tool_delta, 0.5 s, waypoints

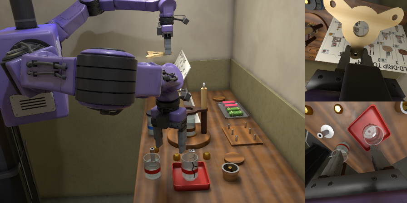R 26 417 706, 1 100 0, 86 -1 -51, 68. L 56 228 1232, 0 100 0, 1 0 100, 29. Camera 541, -2 36 93, 100 7 0

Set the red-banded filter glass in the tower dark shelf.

R475444515500500500500 L500500500500500500486
